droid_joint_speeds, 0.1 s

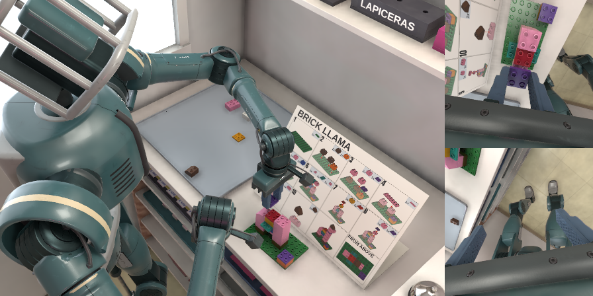R joints 50 38 -59 132 -106 97 -95, 298 -77 214, -7 26 -96, -5 -96 -26, 110. L joints 71 33 -85 100 -107 88 22, 441 117 151, 0 1 -100, -71 -71 0, 31. Torso joints 491. Base. Camera 347 -661 1120, -3 70 -71, 100 3 -1

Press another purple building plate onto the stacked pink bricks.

[0.00, -0.01, 0.00, 0.00, 0.00, 0.01, 0.01, 0.00, -0.02, -0.41, -0.02, -0.55, -0.04, -0.10, -0.17, 1.00, 0.000, 0.000, 0.000, 0.00]
